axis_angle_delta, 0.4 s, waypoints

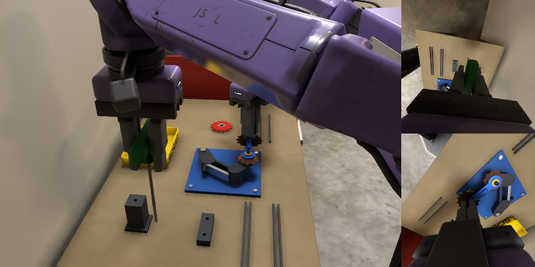R 354 -122 84, 0 0 -100, 68 73 -1, 7. L 543 192 232, 0 0 -100, 98 -18 0, 21. Base. Camera 479 593 506, -2 -86 -51, -100 4 -3

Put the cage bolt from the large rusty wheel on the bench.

right position: 0.0 0.0 0.0; rotation: 0.00 0.00 1.00 60.0; gripper: 0.0
left position: 0.0 0.0 0.0; gripper: 0.0
base: 0.0 0.0 0.0
